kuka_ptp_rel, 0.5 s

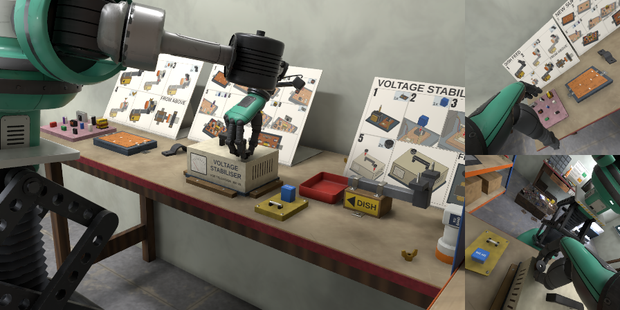R joints 82 41 -85 75 105 -109 -136, 462 -235 830, 0 0 -100, -99 13 0, 18, tips 16 30 124, 24 62 125, 6 63 124, -10 43 56, -22 42 50. L joints -1 47 45 125 61 -98 1, 389 452 981, 0 0 -100, -100 0 0, 96, tips 15 12 123, 21 -106 124, 4 -106 125, -13 -107 122, -28 -104 102. Torso joints 226. Base. Camera -419 -915 1192, 73 60 -32, 64 -77 1

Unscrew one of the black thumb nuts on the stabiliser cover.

R: PTP_REL {A1 -1.52, A2 2.09, A3 2.09, A4 0.32, A5 2.67, A6 3.18, A7 8.02}
R: GRIP(20.2)
R: SET_thumb({thumb_x -0.4, thumb_y -14.8, thumb_z 3.4})
R: SET_index({index_x 1.5, index_y 8.2, index_z 2.3})
R: SET_middle({middle_x 0.1, middle_y 6.0, middle_z 1.8})
